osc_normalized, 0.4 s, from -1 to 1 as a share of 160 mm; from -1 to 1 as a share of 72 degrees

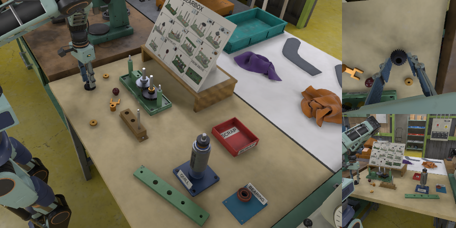R 437 126 43, 0 0 -100, -10 100 0, 47. Base. Camera 65 -837 826, 48 52 -71, 76 -64 5

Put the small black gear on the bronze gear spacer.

[0.001, -0.001, -0.032, 0.000, 0.000, 0.000, 0.32, 0.000, 0.000, 0.000]
